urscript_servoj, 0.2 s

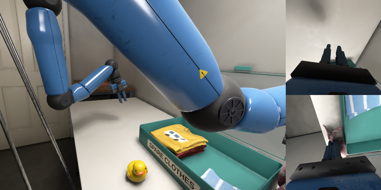R joints 17 40 60 1 -97 -16, 649 -386 911, 6 0 -100, 1 100 0, 3. L joints 25 -1 125 9 -106 -111, 444 347 940, 34 0 -94, 94 0 34, 20. Torso joints 703. Base. Camera 124 -422 1169, 51 83 -22, 86 -51 6
servoj([0.2983, 0.7014, 1.0497, 0.0176, -1.6950, -0.2845]) # right
rq_move(246) # right
servoj([0.4322, -0.0131, 2.1746, 0.1517, -1.8429, -1.9410]) # left
rq_move(200) # left
set_torso([0.703])
set_base([0.000, 0.000, 0.0000])

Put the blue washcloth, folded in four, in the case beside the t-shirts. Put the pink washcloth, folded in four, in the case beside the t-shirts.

servoj([0.2740, 0.6919, 1.0545, -0.0020, -1.6933, -0.2637]) # right
rq_move(244) # right
set_base([0.000, 0.000, 0.0002])
